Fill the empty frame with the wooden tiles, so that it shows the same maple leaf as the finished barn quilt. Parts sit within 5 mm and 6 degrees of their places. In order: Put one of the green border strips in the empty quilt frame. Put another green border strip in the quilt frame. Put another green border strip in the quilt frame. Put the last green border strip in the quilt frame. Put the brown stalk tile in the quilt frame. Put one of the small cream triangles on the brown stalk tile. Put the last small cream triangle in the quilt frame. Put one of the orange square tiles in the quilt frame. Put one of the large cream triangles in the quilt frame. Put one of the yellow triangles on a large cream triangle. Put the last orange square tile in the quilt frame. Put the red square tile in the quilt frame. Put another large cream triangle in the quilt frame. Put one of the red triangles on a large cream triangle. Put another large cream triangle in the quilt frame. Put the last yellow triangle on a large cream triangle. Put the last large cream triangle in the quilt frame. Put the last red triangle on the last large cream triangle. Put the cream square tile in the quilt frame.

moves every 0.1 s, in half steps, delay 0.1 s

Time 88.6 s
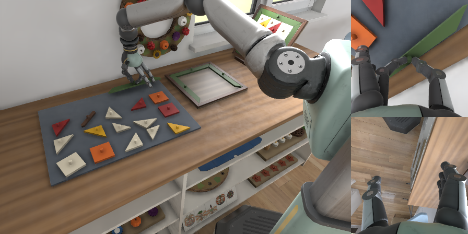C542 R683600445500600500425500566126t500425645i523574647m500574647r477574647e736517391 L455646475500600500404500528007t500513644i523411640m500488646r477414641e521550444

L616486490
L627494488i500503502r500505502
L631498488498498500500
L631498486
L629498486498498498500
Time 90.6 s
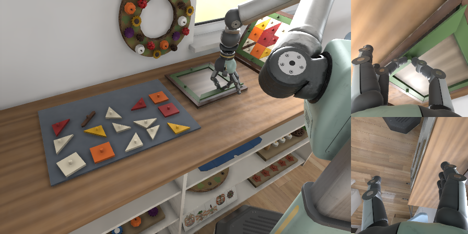C542 R683601444500600500425500566126t500425645i523574647m500574647r477574647e735517391 L555649470500600500403500526007t500513644i523418644m500488646r477422645e611534444

hold
hold
hold
L496500498
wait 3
L498502498500498500500
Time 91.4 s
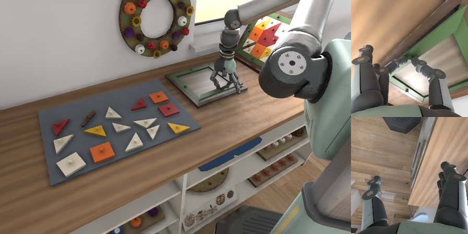C542 R683601444500600500425500566126t500425645i523574647m500574647r477574647e735517391 L555649470500600500403500526007t500513644i523418644m500488646r477422645e611535444

L497508496
L497510496
L499510496
L501508496
L501506494t500494498i500501500m500509496
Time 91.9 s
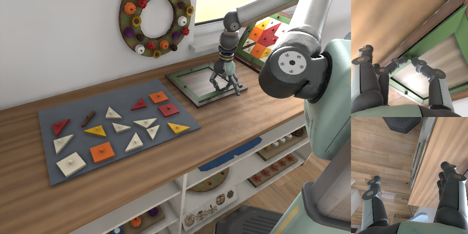C542 R683601445500600500425500566126t500425645i523574647m500574647r477574647e735517391 L554651469500600500403500525007t500513644i523418644m500488646r477422645e610536446

L501504494t500498500m500503499
L501504494t500501500i500499500m500499500
L501508496i500499500
L500508498t500501500m500499500
L500506498t500502500
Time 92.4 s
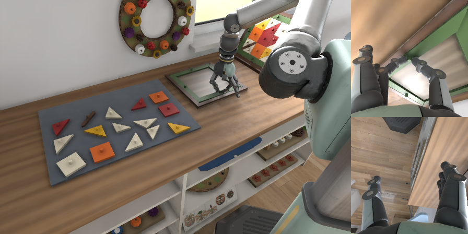C542 R683600444500600500425500566126t500425645i523574647m500574647r477574647e735517391 L554653469500600500403500525009t500514644i523417643m500487646r477422645e610537446

Lt500504500m500497500
L501502496t500508500i500494496m500494500r500492496
L501500496t500509501i500487491m500492500r500486493
Lt500509502i500485490m500492501r500482490
Lt500508501i500488491m500494501r500484490
Lt500506501i500491493m500495501r500488491
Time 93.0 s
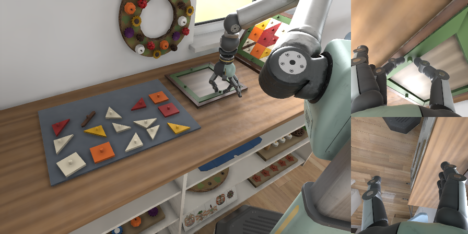C542 R683601445500600500425500566126t500425645i523574647m500574647r477574647e735517391 L555653468500600500403500525021t500520644i523408637m500481646r477410639e611537446

Lt500499500i500494495m500502500
L500498500t500493499i500499499m500508498r500498498
L500488500t500492498i500505504m500510497r500502501
L498478498t500492498m500509497r500504503
L491466493t500500501i500497497m500496502r500496496
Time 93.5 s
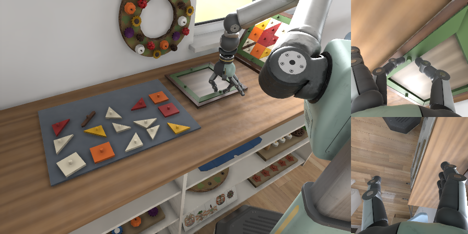C542 R683601445500600500425500566126t500425645i523574647m500574647r477574647e735517391 L555652469500600500403500525018t500521645i523401632m500485645r477402633e611537446

L481460492500502500500t500503501r500495496
L483472494i500494495
L491490495500502500500r500496497
Lr500496496
L500500500r500496497
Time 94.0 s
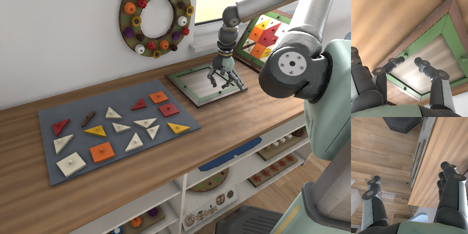C542 R683600444500600500425500566126t500425645i523574647m500574647r477574647e735517391 L552645467500600500403500526022t500521645i523397629m500481647r477401632e609533444

hold
L497498496
L489496493
L471496488500504500500
L438496478500508500500
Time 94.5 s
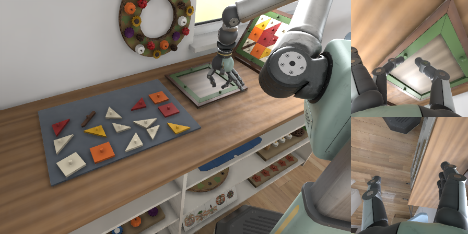C542 R683601444500600500425500566126t500425645i523574647m500574647r477574647e735517391 L551645467500600500404500526022t500521645i523397629m500481647r477398629e609533444

L407496468500510500500
L386498461500514500500
L376498458502516500500e395502535
L376498458502516500500e390504528
L377498456500514502500e388510522
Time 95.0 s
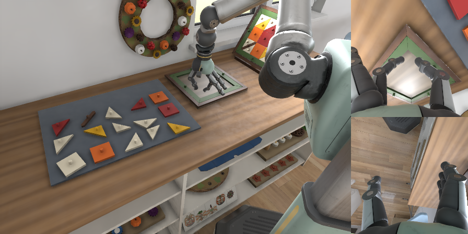C542 R683601445500600500425500566126t500425645i523574647m500574647r477574647e736517391 L526645458501600500407500537022t500521645i523397629m500481647r477398629e588533452

L377500456500514502500e389514514
L376500458502516502500e386516506
L377498456502516502500e386518496
L379498456500514502500
L379498456500514502500
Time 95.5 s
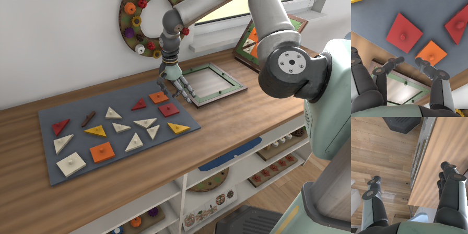C542 R683600445500600500425500567126t500425645i523574647m500574647r477574647e736517391 L493645446500600500413500550022t500521645i523397629m500481647r477398629e556536454

L379498456502516500500
L380498459502516502500
L379498456500514502500
L379496456502514502500
L379498456502514502500
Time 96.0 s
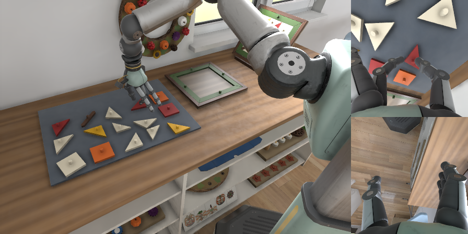C542 R683600445500600500425500566126t500425645i523574647m500574647r477574647e736517391 L459645435501600500421501562022t500521645i523397629m500481647r477398629e526543445

L379498456502514502500
L380498459502516502500
L388502462502514502500
L401504467502512502500
L425506474502510502500
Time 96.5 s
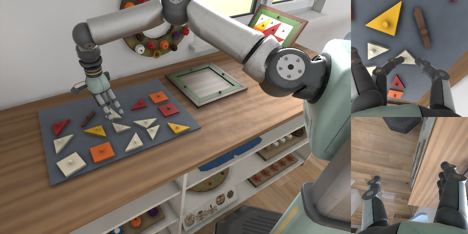C542 R683600445500600500425500566126t500425645i523574647m500574647r477574647e736517391 L427645423501600500430501572022t500521645i523397629m500481647r477398629e499553420

L450506484502506502500
L473506493500504502500
L490502499
L498498498
hold
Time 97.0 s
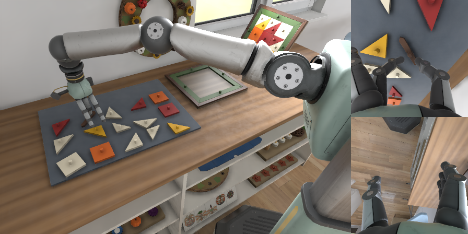C542 R683600444500600500425500567126t500425645i523574647m500574647r477574647e736517391 L415648419501600500435501576022t500521645i523397629m500481647r477398629e489565403

hold
hold
hold
hold
hold
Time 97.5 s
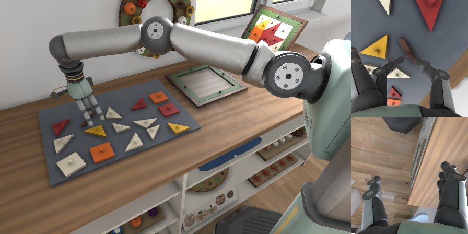C542 R683600445500600500425500566126t500425645i523574647m500574647r477574647e736517391 L414647419500600500435500576022t500521645i523397629m500481647r477398629e489565403

hold
hold
L504496497
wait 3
L502506498
L502514496
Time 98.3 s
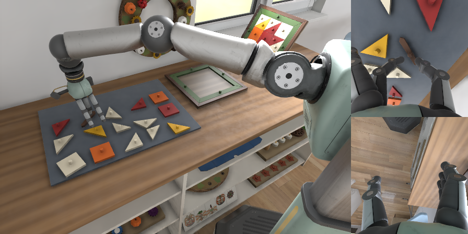C542 R683600445500600500425500566126t500425645i523574647m500574647r477574647e736517391 L415647419500600500435500576022t500521645i523397629m500481647r477398629e489564403

L502518496502500500500
L502520496
L502516496
L502510498t500499500m500502500
L502504498t500495500m500505500
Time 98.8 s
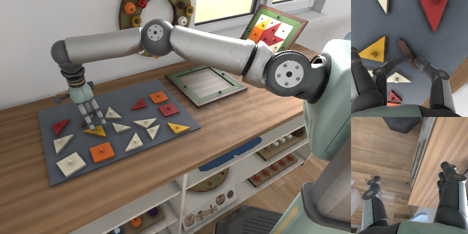C542 R683600445500600500425500566126t500425645i523574647m500574647r477574647e736517391 L415652419500600500435500576022t500521645i523397629m500481647r477398629e489567404

hold
Lt500495500m500505500
L502498498t500495500m500505500
Lt500495500m500505500
Lt500495500m500506500
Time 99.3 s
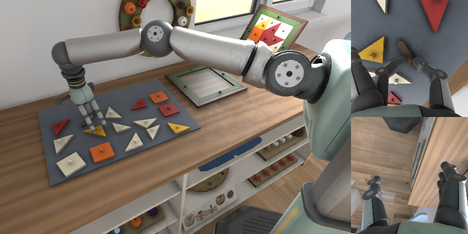C542 R683600445500600500425500566126t500425645i523574647m500574647r477574647e736517391 L415653419500600500435500576012t500516645i523397629m500487647r477398629e489567404

Lt500499500m500503499
Lt500496498i500503503m500508496r500502502
Lt500493497i500506505m500513494r500506505
Lt500492496i500506505m500513494
Lt500491496i500506505m500513494r500506505
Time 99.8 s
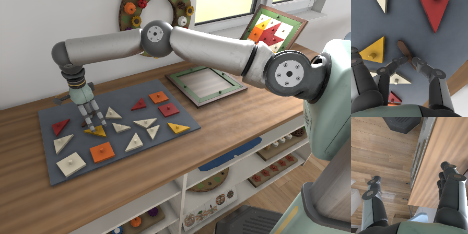C542 R683600445500600500425500566126t500425645i523574647m500574647r477574647e736517391 L415653419500600500435500576008t500514645i523399631m500489647r477399631e489568404

Li500506505r500506505
L502496498t500492497i500506505r500506505
L502488498i500507505r500507505
L504476499
L512464500
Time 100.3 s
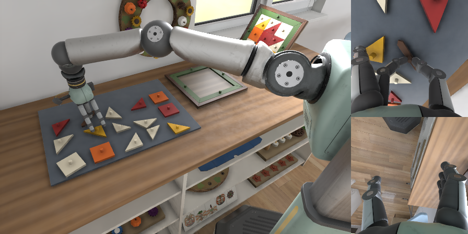C542 R683600445500600500425500566126t500425645i523574647m500574647r477574647e736517391 L415653419500600500435500576007t500514644i523408638m500489646r477408638e489567403

L524458505i500503502r500503502
L544464516e538442565
L567478525i500503502r500503502e555438588
L589486533i500501501r500501501e572444600
L608494542e587456606
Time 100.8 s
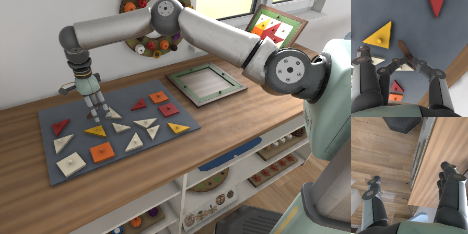C542 R683600444500600500425500566126t500425645i523574647m500574647r477574647e736517391 L423644423500600501435499576007t500514645i523413641m500489646r477413641e497554417

L619498545i500499499e598462601
L621498544498498498500i500499499r500498499
L621498544
L623498546
L621498546
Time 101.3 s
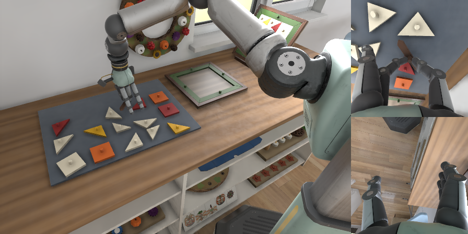C542 R683601445500600500425500566126t500425645i523574647m500574647r477574647e736517391 L454644436499600501434499575007t500514645i523416643m500489646r477412641e523544443

L621498548
L619496545
L621496546
L621496548500498498500
L621498548
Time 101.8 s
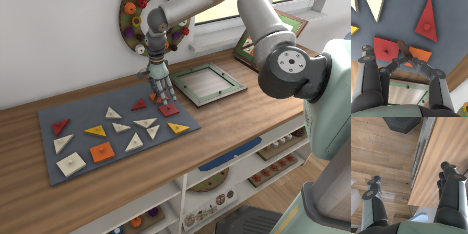C542 R683600445500600500425500566126t500425645i523574647m500574647r477574647e735517391 L486644450499600501434499575007t500514645i523416643m500489646r477412641e553540455

L619498545
L619498545498500500500e610490492
L613500545
L608504542
L590506534
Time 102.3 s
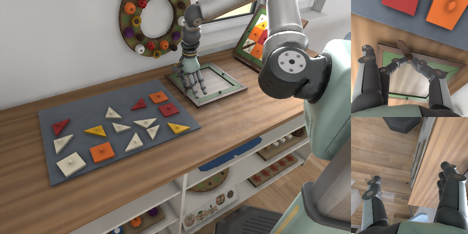C542 R683601445500600500425500566126t500425645i523574647m500574647r477574647e735517391 L518644463499600500433499575007t500514645i523416643m500489646r477412641e583537456

L567508525
L542508515500498498500
L521506509
L508504503
hold
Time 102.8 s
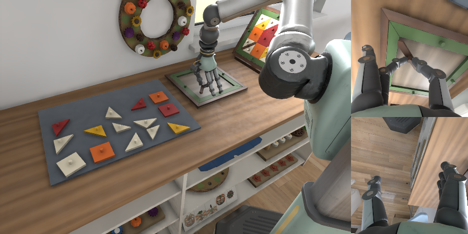C542 R683601444500600500425500566126t500425645i523574647m500574647r477574647e735517391 L534646470500600500433500574007t500514645i523416643m500489646r477412641e597539453

L500498498
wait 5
L498500500
hold
L498500498
hold
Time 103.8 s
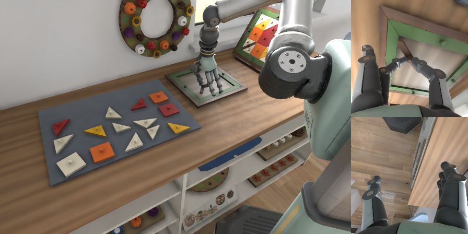C542 R683600444500600500425500566126t500425645i523574647m500574647r477574647e735517391 L534647471500600500433500574007t500514645i523416643m500489646r477412641e596539453

hold
L500506498
L500516498
L498520498
L498518498
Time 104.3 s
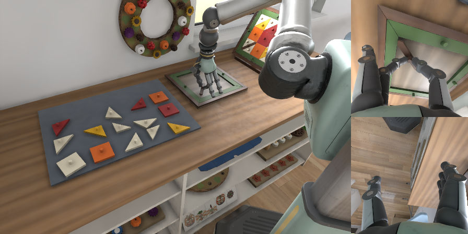C542 R683600444500600500425500566126t500425645i523574647m500574647r477574647e735517391 L534649471500600500433500574007t500514645i523416643m500489646r477412641e596540454

L500514498
L501512496t500494498i500496498m500510496
L501508494t500498499i500499499m500503499r500499500
L499504492t500501500i500501500m500499500
L499502494i500501501
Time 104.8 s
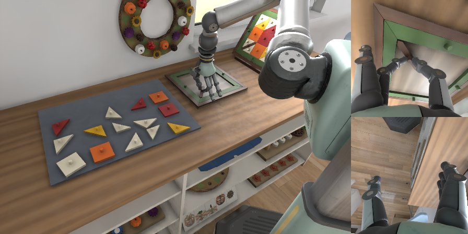C542 R683600444500600500425500566126t500425645i523574647m500574647r477574647e735517391 L534653470500600500433500574008t500514645i523415643m500488647r477412641e595543456

Lt500501500
L500500498t500501500m500500499r500501501
Lt500503500i500498499m500496500r500498499
L500496498t500507500i500492495m500492500r500494496
L500494498i500491494m500493500r500492494
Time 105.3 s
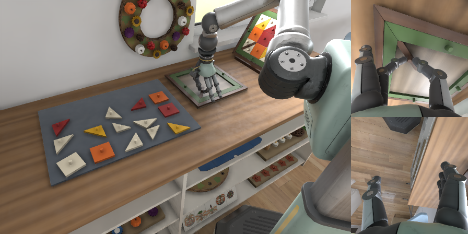C542 R683600444500600500425500566126t500425645i523574647m500574647r477574647e735517391 L534654470500600500433500574011t500516645i523415643m500487646r477411640e595543456

L500494498t500504500i500487491m500496500r500494496
Lt500501500i500491493m500499500r500495496
Li500495496
Li500496497r500494495
L500496498i500496497r500494494
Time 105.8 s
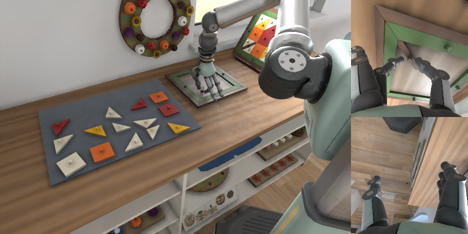C542 R683600444500600500425500566126t500425645i523574647m500574647r477574647e735517391 L534653470500600500433500574023t500521645i523404635m500481647r477403634e595543456

L500488498
L498478498500502500500i500496496r500497497
L493466493500506500500
L482460486502512500500i500496496e491474491
L458466468502528500500e472480498
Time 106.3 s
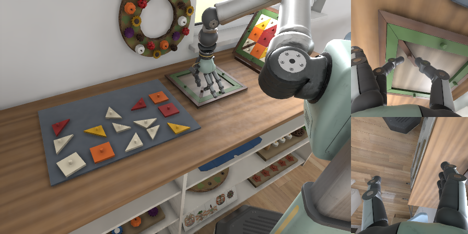C542 R683601445500600500425500566126t500425645i523574647m500574647r477574647e735517391 L532648469500600500435500576023t500521645i523401633m500481647r477398629e596540454

L434478451500544500500i500496496e450494510
L415490439500558500500
L404496431500564500500
L402500429500566500500
L402500429502568502500
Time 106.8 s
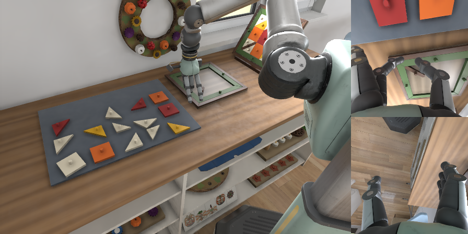C542 R683600445500600500425500566126t500425645i523574647m500574647r477574647e735517391 L512644454500600500477500597023t500521645i523402633m500481647r477398629e581539457

L406498430502568502500i500496496
L404498427502568502500
L402498427502568502500e394518491
L402500427500568502500e396512481
L404498429500566502500i500496496e397496467
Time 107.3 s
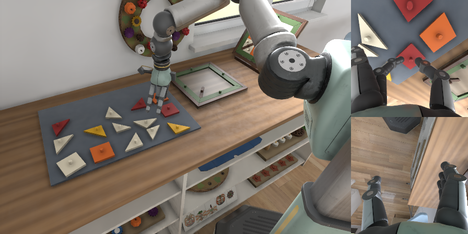C542 R683600445500600500425500567126t500425645i523574647m500574647r477574647e735517391 L486644435500600501539499592023t500521645i523402633m500481647r477398629e553544457

L404498429502568502500e398500459
L406498430502568502500i500494494e403514457
L408500430500566502500e408508448
L414504435500562502500e414508445
L423508440502556502500i500496496
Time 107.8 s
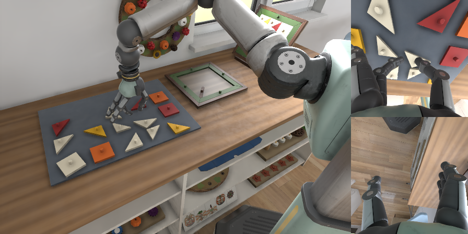C542 R683600445500600500425500567126t500425645i523574647m500574647r477574647e736517391 L461644416500600500585500552023t500521645i523401632m500481647r477398629e525545445

L440508452502544502500
L456508466500530502500i500496496e460512467
L476506481500518502500i500496496e477496475
L491504491500508502500i500496496e490490485
L499500496e497496496
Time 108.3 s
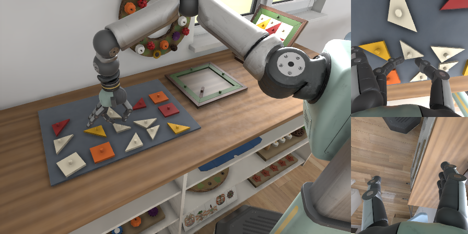C542 R683600445500600500425500567126t500425645i523574647m500574647r477574647e736517391 L448647406500600500597500524023t500521645i523401633m500481647r477398629e511549434

L500498498500500500500
hold
Li500496496
hold
hold
hold
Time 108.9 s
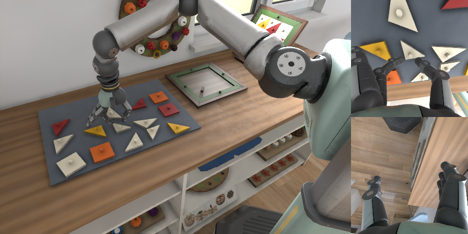C542 R683600445500600500425500566126t500425645i523574647m500574647r477574647e736517391 L448647406500600500597500523023t500521645i523402633m500481647r477398629e511548434

Li500496496
hold
L502498498
hold
Li500496496
L502498496
hold
L502502498
L504510499i500496496
L504518499
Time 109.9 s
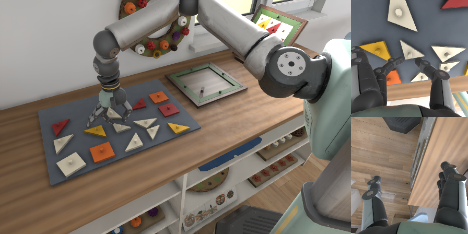C542 R683600445500600500425500566126t500425645i523574647m500574647r477574647e736517391 L448647407500600500597500523023t500521645i523402634m500481647r477398629e511548434

L504522499
L502520498
L502514496
L501508496t500496500i500495495m500504500
L500504498t500495500m500505500
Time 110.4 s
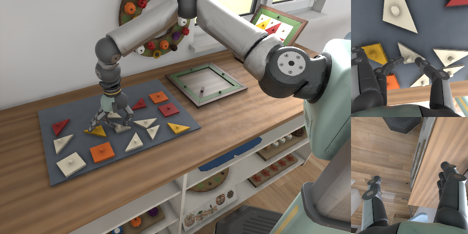C542 R683600445500600500425500566126t500425645i523574647m500574647r477574647e736517391 L448653407500600500597500523023t500521645i523403634m500481647r477398629e510551434

Lt500495500m500505500
Lt500495500m500505500
Lt500495500m500505500
Lt500495500m500505500
Lt500495500m500505500
